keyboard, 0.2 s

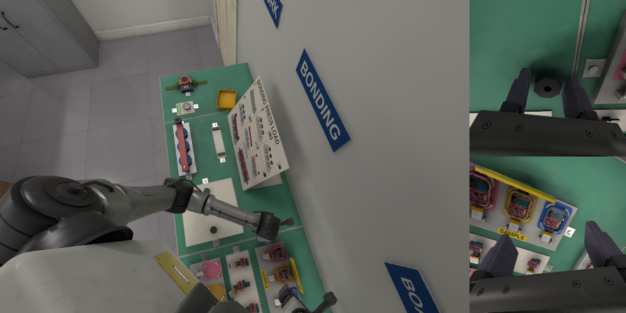R 200 728 -229, 16 98 9, 71 -5 -70, 94. L 111 829 3, 0 100 0, 0 0 -100, 46. Base. Head 41 69. Camera 845, 0 93 36, 100 0 0

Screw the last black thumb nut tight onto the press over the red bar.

L> x17
